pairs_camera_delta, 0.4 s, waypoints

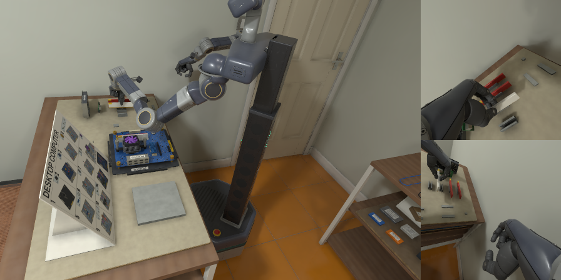R -158 -376 1536, -14 80 58, -90 -34 26, 9, tips 17 30 107, 18 65 108, 7 43 74, -10 41 66, -21 39 59. L -481 -205 1402, -14 80 58, 34 59 -73, 0, tips 15 -40 123, 24 -54 125, 7 -54 125, -10 -40 59, -21 -40 54. Base. Camera 797, 14 -80 -58

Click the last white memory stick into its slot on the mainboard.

R: position x=+0 y=+0 z=+0 grip=+1 thumb thumb_x=+0 thumb_y=+0 thumb_z=+0 index index_x=+0 index_y=+1 index_z=+0 middle middle_x=+0 middle_y=+0 middle_z=+0 ring ring_x=+0 ring_y=+0 ring_z=+0 little little_x=+0 little_y=+0 little_z=-1 | L: position x=+41 y=+32 z=-73 rotation rx=+1.1 ry=+0.0 rz=+0.9 thumb thumb_x=+9 thumb_y=-47 thumb_z=-33 index index_x=-7 index_y=+27 index_z=-15 middle middle_x=-3 middle_y=+26 middle_z=-18 ring ring_x=-1 ring_y=-1 ring_z=-3 little little_x=+0 little_y=-1 little_z=-2 | base forward=+0 left=+0 turn_left=+0.0
